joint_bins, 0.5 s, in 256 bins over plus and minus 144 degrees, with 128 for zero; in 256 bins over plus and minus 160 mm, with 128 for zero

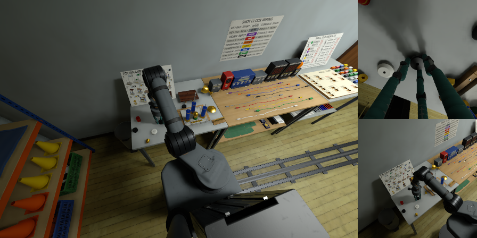R joints -34 26 60 101 -5 21 109, 564 136 778, 1 0 -100, 95 -30 0, 40. Torso joints 792. Base. Head -17 56. Camera 8 148 1614, 53 -16 -83, -29 -96 0

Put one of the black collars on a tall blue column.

128 128 120 131 127 133 126 72 128 128 128 128 128 128
